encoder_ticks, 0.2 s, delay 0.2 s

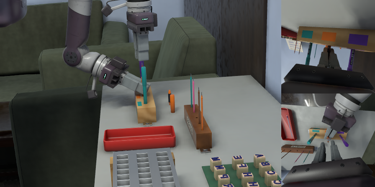R joints -21 41 33 81 0 25 18, 447 -39 164, 0 0 -100, -7 100 0, 20. L joints -31 67 54 69 0 -75 0, 448 -40 68, 78 -46 -43, 51 86 0, 9. Torso joints 825. Base. Camera 165 -1286 466, 20 93 -31, 97 -23 -6
1806,2515,2423,2966,2045,2336,2249,20,1698,2813,2665,2835,2052,1190,2051,9,825,0,0,2048

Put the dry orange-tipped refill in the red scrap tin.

1806,2523,2424,2962,2045,2332,2249,20,1698,2814,2665,2834,2052,1191,2050,0,825,0,0,2048
